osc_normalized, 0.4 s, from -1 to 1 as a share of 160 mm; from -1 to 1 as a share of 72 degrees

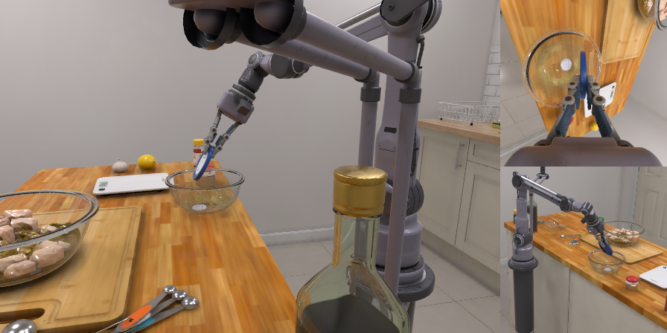R 444 -38 162, 38 38 -85, 60 60 53, 8. Camera -135 676 352, 53 -81 -25, -84 -54 0

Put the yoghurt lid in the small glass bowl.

[0.039, -0.134, -0.392, 0.030, -0.025, 0.002, 0.85]
